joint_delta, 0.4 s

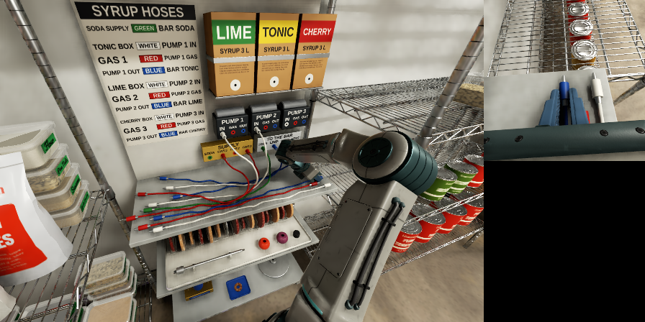R joints -107 -40 -122 104 -89 71 116, 476 -420 16, -3 -71 -70, -100 5 -1, 13. Torso joints 300. Base. Head -23 34. Camera 4 115 531, 76 -33 -56, -39 -92 0

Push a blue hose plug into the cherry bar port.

R515522521489523502462487 B500500500
